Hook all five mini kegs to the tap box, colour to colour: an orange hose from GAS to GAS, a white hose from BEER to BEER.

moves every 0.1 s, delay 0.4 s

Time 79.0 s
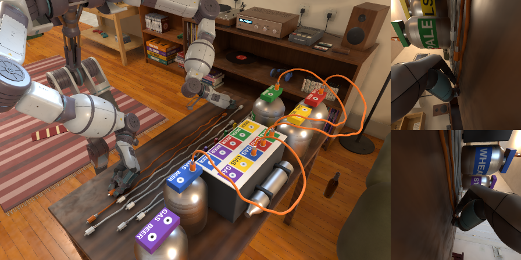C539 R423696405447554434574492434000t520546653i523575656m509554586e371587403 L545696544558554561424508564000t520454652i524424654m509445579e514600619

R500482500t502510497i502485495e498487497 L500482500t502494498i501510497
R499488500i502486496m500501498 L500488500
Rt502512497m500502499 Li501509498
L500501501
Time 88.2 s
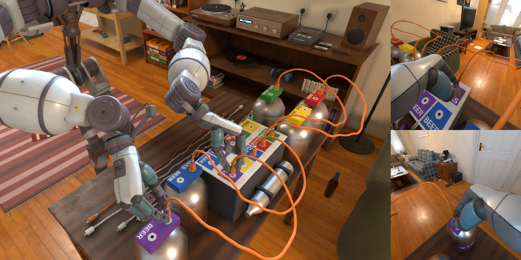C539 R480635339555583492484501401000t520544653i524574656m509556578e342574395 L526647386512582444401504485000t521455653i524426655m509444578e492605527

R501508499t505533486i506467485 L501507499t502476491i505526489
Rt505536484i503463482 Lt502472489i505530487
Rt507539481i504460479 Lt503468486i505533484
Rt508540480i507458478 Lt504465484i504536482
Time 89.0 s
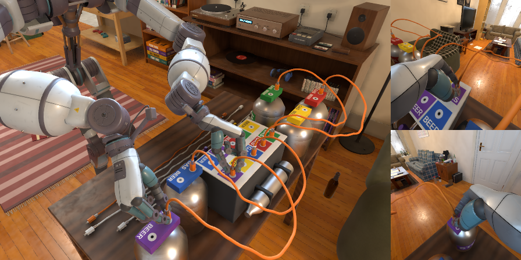C539 R480636339556583492485501401000t519545653i525573656m509556578e343574395 L525648386512582444401504485000t520455652i526427655m509444578e492605527

hold
hold
R502510498501500501500 L503509499501499501500
R502514498 L504513499
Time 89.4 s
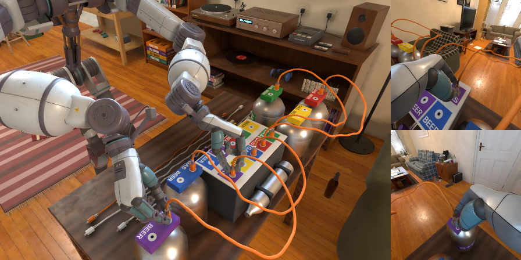C539 R480636339556582492485501401000t519545653i525573656m509556578e343574395 L526648386512582444401504485000t519455652i524427655m509444578e492605527

R502517498 L504516499
R502519497501500502500 L504518499502500500500
R503520497 L504520498
R503519498 L504518498
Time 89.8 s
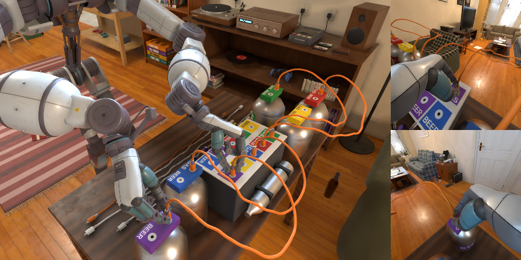C539 R480637339556583492485501401000t519545653i525573656m509556578e343574395 L526648386512582444401503484000t520455652i524427655m509444578e492605526

R503520498 L504519498502500501500
R503521497 L504520498
L504521498
R503521497
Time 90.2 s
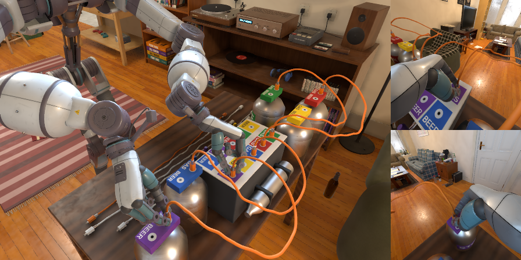C539 R480638339556583492485501401000t520546653i525573656m509556578e344575395 L526650386512582444401504484000t521455652i525426655m509444578e491606526

hold
hold
R502514498t503521492i503477491 L503514499t502481493i503520492
R502508498500500501500t499500500i500499500 L503508499501500500500t499500500i500501500
R501503498t500499500i499500500 L502503500500500500500t500501500i499500500
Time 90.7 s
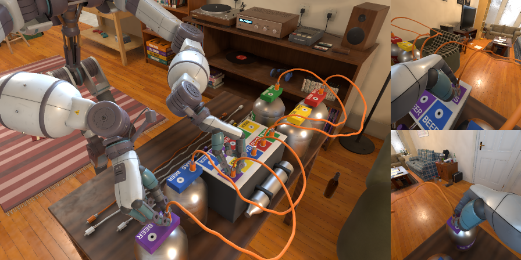C539 R480638339556582492485501401000t520546653i525573656m509556578e344576395 L526650386512582444401503485000t522455652i525426655m509444578e491606526

R500498498500500500500i499501500 L502499501i499500500
R500494499t500500499 L501494500t500500499i500499500
R499492500i500501499e501493499 L500493501t500499499
R496491501t501498499i500504499m500500501e497492499 L499492505t501502499i500495499m500500501e505495505
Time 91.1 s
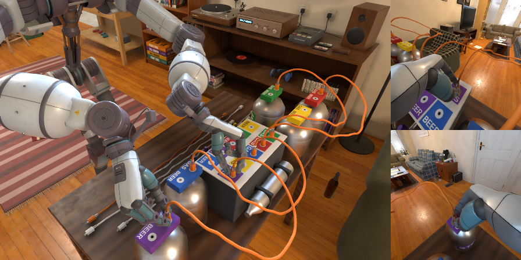C539 R480638339556583492485501401002t520543653i525575656m509556578e342576395 L526651387511582444401503485002t522457653i525425655m509444578e492607528

R491491501t502493500i499507499m500499506e491493499 L498492510t501509500i499492500m500501506e508495510
R486488501t502489501i498508500m500500507 L498487514499500500500t500513501i498489500m500502509e511495514
R483485503t501489501i498509500m500500507 L495485517500500500500t499512501i498490500m500502509
R479481503t500492501i498507500m500500507 L495480522i499495500m499500507
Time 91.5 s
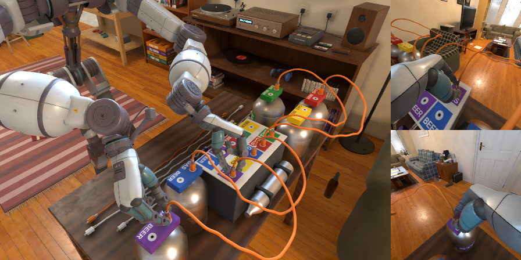C539 R479635339556583492485501401005t520541652i525576655m509556578e341574395 L526648387512582444401503485005t522459652i525423655m509444579e493606528

R478478504500500501500m500499506 L495477527502501500500t500503500m499500505
R475479506498498505500t500498500m500499505 L497479536506502499500
R473482510497495509500m500500502e477485500 L498483543510504498500m500500502e521486531
R470487512495494512500m500500502e477485500 L500489548513505497500e521484533
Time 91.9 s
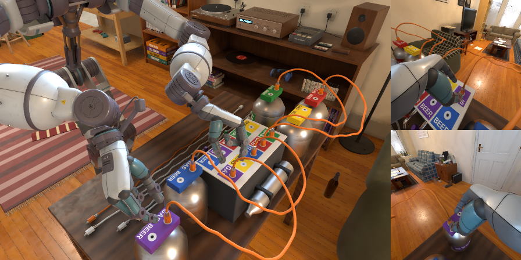C539 R473628340556583492485501401022t521529653i523587655m509555587e334571394 L525640394512581443401504485023t521472653i523411655m509446589e498604535

R468492514494493514500e478487501 L501494551516505496500e519484533
R468500516494492516500 L501500550517506496500m500500501e516486531
R470503515493492517500 L501502547517506496500e514486529
R472508515493492517500 L502504544518506496500e512487526
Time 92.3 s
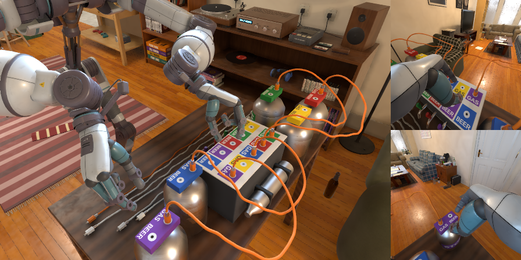C539 R461620343548587490490495401024t521528653i522589655m509554592e324565395 L524633411513587452401509490024t521473653i523411655m508446592e507599548

R475510515493492517500 L502506543518506496500e510488523
R477513515494492517500 L501507541518506496500e509488521
R479514515494492517500 L501507539518506496500e508488519
R480516515494493517500 L501509538518506496500e506489518
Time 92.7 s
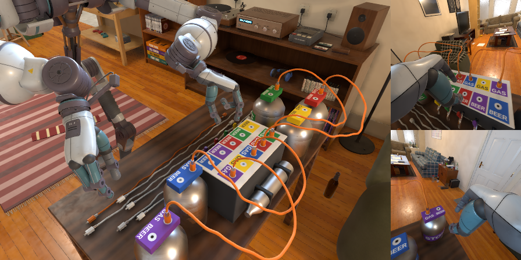C539 R448621350528595485504484401024t521528653i522589655m509554593e316562395 L525633432516594471402517501024t521473653i523411655m508446593e513593560

R481516515493493516500 L502510538517505496500e506490518
R482517515493492516500 L501510537517505496500e505490516
R482521515493492517500 L501513536517506496500e505492517
R484520514493492516500 L501512535517506496500e504492515
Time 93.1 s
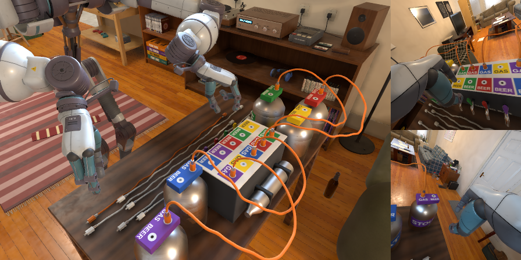C539 R437626356507597479519478404024t521528653i522589655m509554593e313561396 L526636449522597493404522514024t521473653i523411655m508446593e517589568

R485522514494493516500 L501514535517506496500e503493514
R485523514494493517500 L501514536517505496500
R487523513493492517500 L501515536517505496500
R487527514493492516500 L500518536517506496500
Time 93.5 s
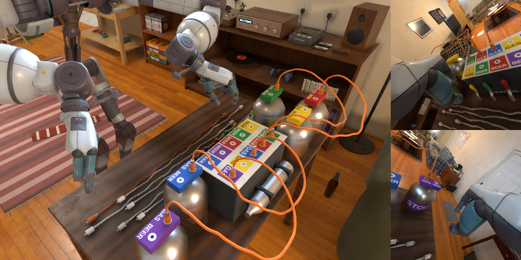C539 R429633362488594468535474410024t521528653i522589655m509554593e313562396 L527640465529595513407524528024t521473653i523411655m508446593e519585576

R487527513493493516500 L501519536517506496500e502496514
R487529514493493516500 L501520537517506495500e502496513
R489530514493492516500e517506498 L502522538517505495500e501498513
R489533513493492516500e520508499 L501525539517505496500e500501514
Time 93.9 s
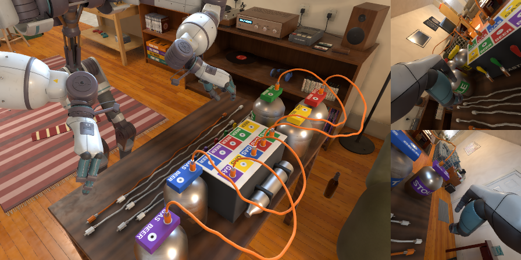C539 R423643367471586457551476417024t521528653i522589655m509554593e316564395 L528646481537587533411522541024t521473653i523411655m508446593e520584582

R490534512493492516500e522510499 L501527539516505496500e500502514
R491538512494493516500e524514499 L501532539516505496500e500506513
R493537510494494515500e524515500 L501534537515505496500e499508511
R495534508495495512500e522514501 L502533532513504497500e498508508
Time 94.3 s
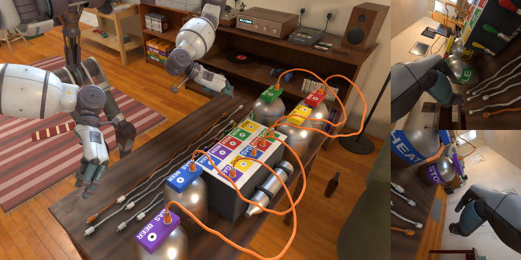C539 R417654372458572445565481426024t521528653i522589655m509554593e323567395 L529654498546574548417517553024t521473653i523411655m508446593e520583588

R495532506497496509500 L501533526510504498500e498509506
R497528504498497505500e509519502 L500531519507503498500
R498522503e499521502 L500527512504501499500
R499517502500499501500e498517502 L500520507502500500500
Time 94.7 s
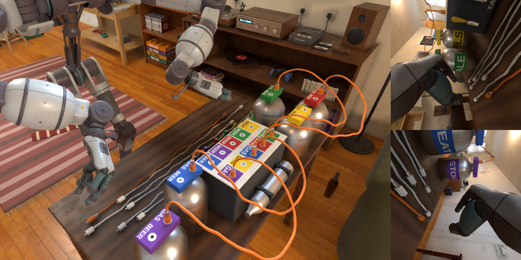C539 R414668376450558436574490434024t521528653i522589655m509554593e332573395 L530666513554560559422510562024t521473653i523411655m508446593e520585593

R499513500 L499516504
R500506500500500500500 L500509502500500500500
L500504501
R500500500
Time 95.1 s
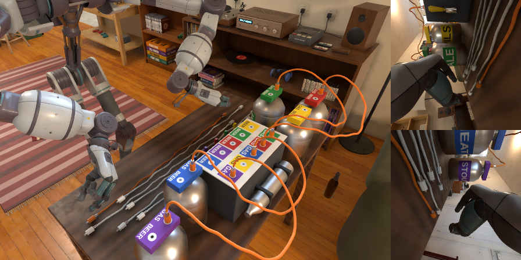C539 R413678377449554433576493436024t521528653i522589655m509554593e334580395 L531678519557555562424507564024t521473653i523411655m508446593e519590593

hold
R500503500t500502500i500497500 L500503500t500499500i500502500
R502516499t500506500i501494500 L501516499500499500500t500495500i500505500
R503530498500501499500i501494500 L502530498t500492500i500505500
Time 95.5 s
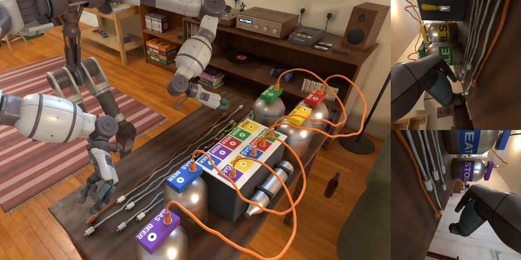C539 R413680377449554433576493436024t521528653i522589655m509554593e335581396 L531680520557555562424507564024t521473653i523411655m508446593e519591593

R502533498t500505500i501494500e513517504 L502532498501499500500t500496500i500505500e495517489
R501524499t500504500i500495500e510511503 L501524498t500497500i501505500e497511491
R500513500t500503499i500496499 L500513500t500497500i501505500e498505495
R499508501t501514496i502485496m500500497 L499509502i500503500
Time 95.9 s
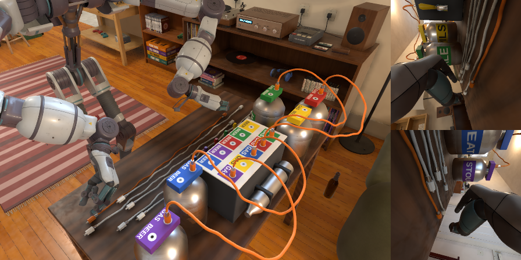C539 R413686377448554434576493435017t521532653i523584655m509554593e337585396 L531686520556554562423507563018t521469653i523415655m508446593e518595591

R500502500t500502500i500499500m499500500 L499502501t500501500
Rt500506499i501494499m500500499 Lt500494499i501508498m500500498
R501502500t499495502i499507502m500500502 L499502500t499500500i500501500m500499500
R501502500 L499502501t500498500i500502500m500499500
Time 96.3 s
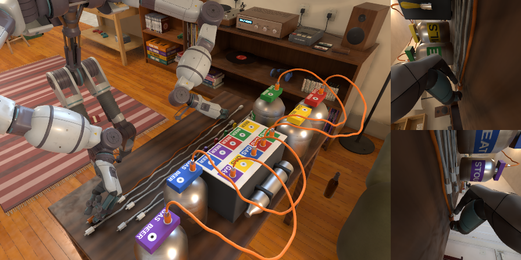C539 R413693377448554434576492435006t522539652i524575654m509554592e340589397 L531693520556554563423507563011t522465653i524420655m508446593e517598589

R500504500i499506501 L499504501i499496501m500500501
R500505500 L500506501
R500507500t500499500 L500508500i500497500
R500507500 L500507500i500499500
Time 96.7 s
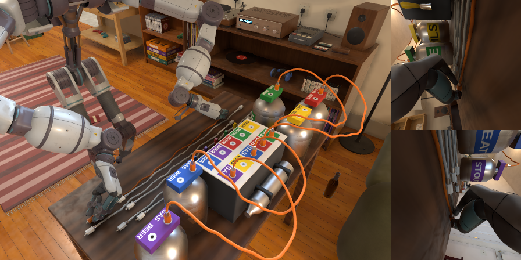C539 R414694377449554434576492435007t521539653i524577655m509554593e340589397 L531694520556554563423506563009t521463653i523423655m508445592e517599589

Rt501499500
Rt503499500 Lt503500501i500501500
L501503500
Rt504499501 Lt504501501
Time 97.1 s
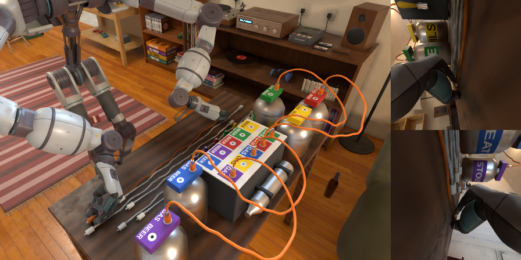C539 R414696377449554434576492435009t519538653i523579655m509554593e341590398 L531696520556554563423506563009t519463653i523420655m508445593e516600588

Rt504500501i500499500 Lt503499501i500503500
Rt503504500i501495500 Lt503495500i501506500
Rt503505500 Lt503494500
Ri501494500 Lt503493499i501508499
Rt502504500i501493499 Lt502494500i501509499
Rt502505500i501492499 Lt502495500i501509499
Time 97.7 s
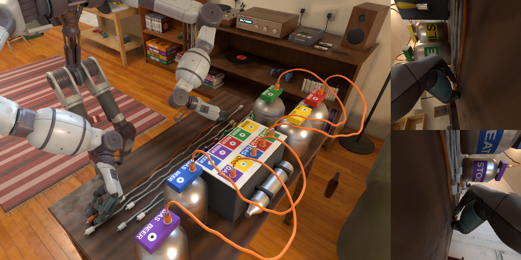C539 R414696377449554434576492435008t519538653i523579655m509554593e341591398 L530696520556554563423507563008t519462654i523421655m508446593e516601588

Ri501492499 Lt502499500i501506499
R499504499501500501500t502504499i501493498 Lt503491497i502513496m500500498
Rt503512496i502485495m500500497 Lt504483494i504522492m500501496
Rt504520493i504477491m500499496 Lt504477491i505527489
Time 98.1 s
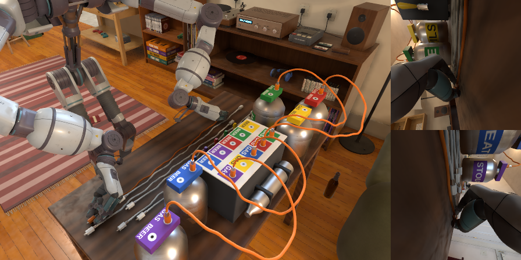C539 R414696377449554433576492435003t519542653i523576656m509554593e341591398 L531696520556554563423507563002t519457654i523423657m508446593e516601588

R498504500t504523492i505473490m500499496 Lt504479492i505527489m500500496
Rm500500496 Lt504478492i505528489m500500496
Rm500500496 Lm500500496
R498502501m500500496 L499501501m500500496
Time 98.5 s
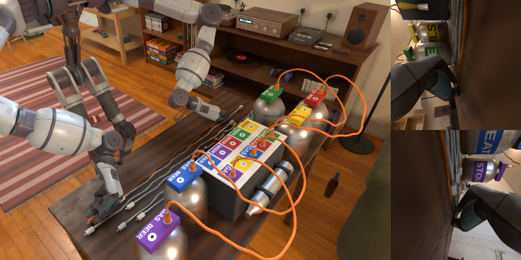C539 R414696377449554433576492435000t520544653i524575656m509554592e341591398 L531696520557554563423508563000t520454653i523424656m508446590e516601588

R498499501m500500496 L499498501
R499495500 L500494501m500500496
R499491500m500500496 L501489500
R499485500t504519493i502477491m500500496e496489497 L501484500t503484495i504521493m500500496e504488503
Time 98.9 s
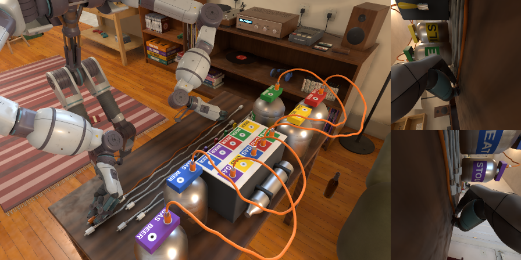C539 R414695376449554433576492435000t520546653i525575656m509554586e341591398 L531696520557554563423508563000t520454653i524425656m508446585e516601588

R499482500t503512496i500484494e496488497 L500482500t502491497i502514496m500499497
R500487500t503509497i500487496m500501498 L499488501
R500495500m500502499 L500495500t502489497m500499499
Rt503512497m500502499
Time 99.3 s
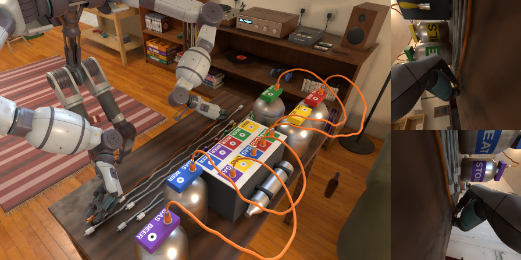C539 R414693377449554434576493435000t520545653i526574656m509554582e339588397 L531693520556554563423507563000t520455653i524425656m509446581e517598590

Rt502512497
hold
hold
L500501501
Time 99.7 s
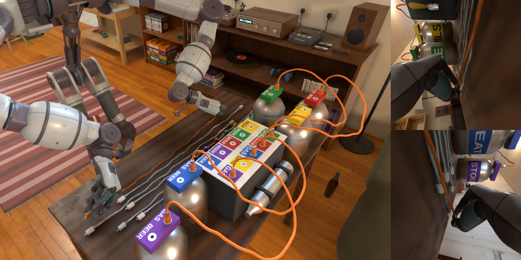C539 R414688377449555434576493435001t520543653i524574655m509555579e338586396 L531688520556554563423507563001t520457653i524426656m509445578e518596590

hold
L500501501
hold
hold
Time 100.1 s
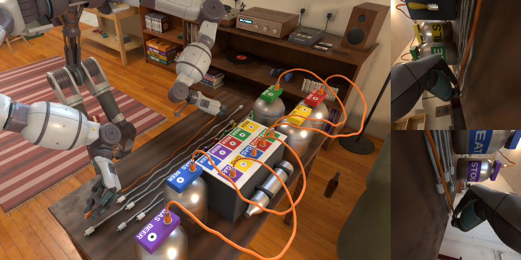C539 R414688377449554434576493435002t520543653i524574656m509556578e338586396 L531688520556554563423507563001t520457653i524426656m509445578e518596590

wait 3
R501491504 L499490499
R503481508500501499500t501515495i502485495 L498478498499499501500t504484495i503516495
R505471512501502498500t501516495i502484495e498488498 L498467497498498501500e504483507
R505468515502504497500e498486498 L499462497496497502500i503517495e504480508
R508460516502506494500t502517495i503482494e499486498 L500455496494496502500t503484495e505478512
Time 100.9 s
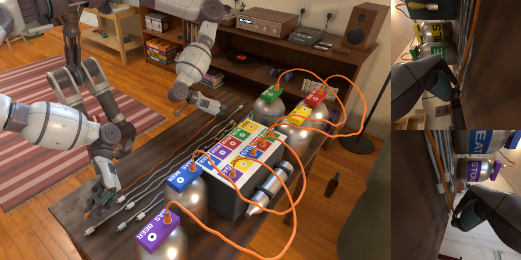C539 R414686378449554434576493435002t520543653i524574656m509556578e338586396 L530686520556554563423506563001t520457653i524426656m509445578e518596590

R510458517503509491500t503520493i504478492e499488498 L501450496492494504500e504478516
R512454516504512489500t504524491i505475490e500488498 L503446496490492505500t503480494i502520493e504477518
R514451514504513488500t505526490i505473489e502487499 L506442495489491505500t504477492i503523491e503476518
R515452513504513488500t505529489i504470487e505488499 L507446495488491505500t504474490i504526489e502479517
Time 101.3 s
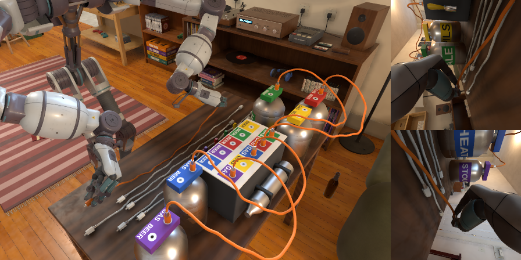C539 R416674383448559437572490431001t519544653i524574656m509556578e337580395 L530672519552559562420508560000t520456653i525426656m509445578e520588594

R517453511504514488500t507531487i500468485e506489499 L509447493488491505500t505471489i505529488e501480515
R518456508505514488500t510529488e508491500 L510450493488491506500t506468487i506531486e501482513
R519457505505514487500t513530488e508490500 L511452492488491506500t506471489i505528488e501483512
R519460503505514487500t513527489i504471487e509491500 L513455491488490506500t506478492i501523491m500499499e501485508
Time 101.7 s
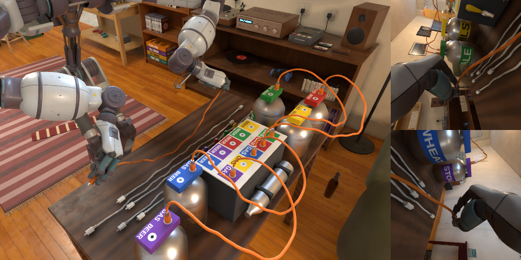C539 R422655389450570450557483420000t515547652i532572656m509556578e337575395 L531650516541572557413510549000t520456653i524427656m509445578e521578602

R520461502504514487500t513521493i503477491m500500499e511491500 L514456490487490505500t506484495i501516494e500486506
R521463501504513487500t512515496i502484495e513487500 L515458488487491505500e500487504
R523464500504513487500i502486495e514481501 L517460487488491505500i503516495m500500501e501488502
R524465497505514487500t507516495e515479501 L519461486488491506500e500489499
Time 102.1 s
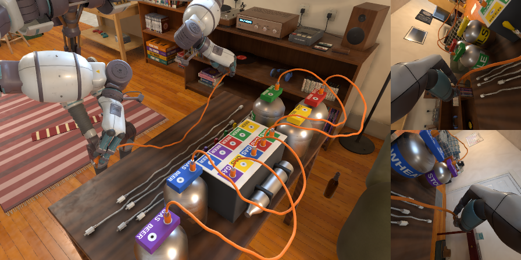C539 R430638393456582465536480409000t514545652i525572655m509556578e339571395 L535630513527584547407510535000t518456653i524427656m509444578e521571607

R525466496505513487500m500500501e515478502 L519462485487491506500e501489497
R526469495505513487500e516475502 L520466483487491505500e501492495
R527470494504513487500t504519494i502481493e517470504 L522466481487491505500t504482494i502518493e501492491
R530470493504513487500t504522492i502477491e517466505 L524466479487491505500t504484495i502517494
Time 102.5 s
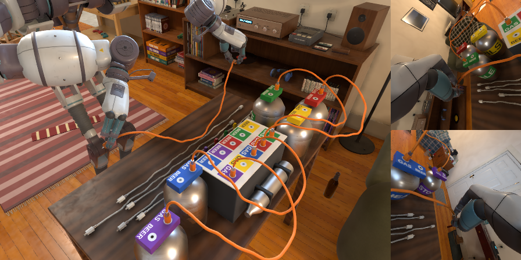C539 R439623393467592477514481403001t521544653i525574656m509556578e345564395 L541613506514593534402507521001t520456653i524426656m509444578e521566607

R532474493505513487500t504525491i503474490e520466507 L525470479487491505500t505480493i503520493
R535477492505513487500t505528489i505472489e521463509 L526473477487491505500t505477492i504523492
R538476490504513486500t506531487i506469486e523464511 L528471473487491505500t505474490i504526490
R540481490504514486500t507533486i506467485e526476511 L530475471487491505500t506471489i505529488
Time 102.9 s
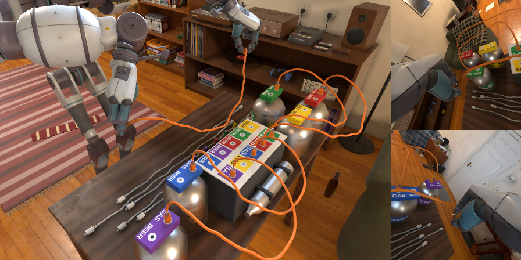C539 R451610391481598488492487401000t520544653i524573655m509556578e352552396 L549599498502598518400501507001t520456653i524426655m509444578e522562604

R543485491504513486500 L533478469487491505500t506468487i506532486
R546491492504513487500t508532487 L536482466487491504500t506467486i506533485
R549498494504512488500 L538487464488492504500e499496466
R551505497504511488500 L539493463489493504500e498496462
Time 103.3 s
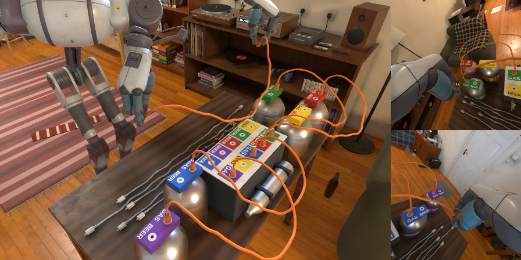C539 R467601387499600497471496404000t518545652i525573655m509556578e362539400 L560588486492600500401492494000t520456653i524426656m509444578e522560595

R550510500503509489500 L540498463490493503500e496497460
R548516505501506493500 L540508464493495501500e494499457
R546522509500503496500 L539517467496497499500
R544528513498501496500e537515519 L535530475497499497500
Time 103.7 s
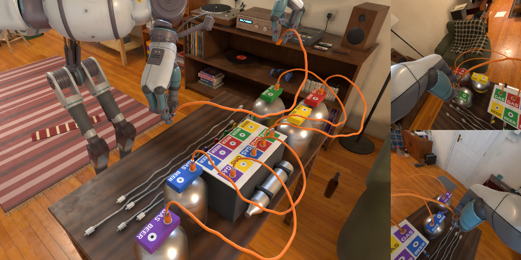C539 R488600384516599502455509411000t518545653i525573655m509556578e377542404 L575582471485597482403482484000t519455653i526426656m509444578e521558581

R540533516496500495500e531516517 L531541484496500495500t508468486
R535535520492500493500e525520514 L523549497492500491500
R530537523489500490500e517527509 L515551507489500489500
R524537524487500489500 L507551516488500488500
